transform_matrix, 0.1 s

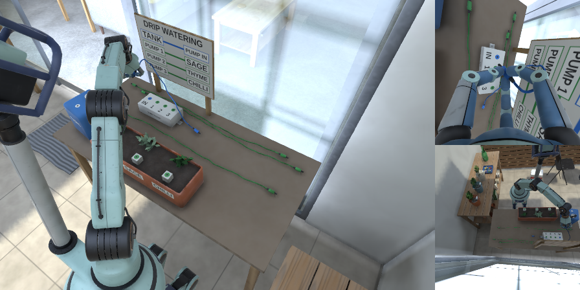R 560 478 1049, 42 31 -85, 90 -29 34, 10, tips 0 -16 146, 11 0 143, -12 2 144. Base. Camera -139 -435 1855, 53 35 -77, 55 -83 0
matrix: 0.140 0.897 0.419 0.560 0.904 -0.288 0.315 0.478 0.403 0.335 -0.852 1.049; gripper: 0.010; thumb: 0.000 -0.016 0.146; index: 0.011 0.000 0.143; middle: -0.012 0.002 0.144
base: 0.000 0.000 0.000

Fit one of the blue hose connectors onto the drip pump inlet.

matrix: 0.095 0.862 0.499 0.586 0.928 -0.258 0.270 0.491 0.361 0.437 -0.824 0.990; gripper: 0.000; thumb: 0.000 -0.013 0.145; index: -0.006 -0.003 0.133; middle: 0.005 -0.003 0.134
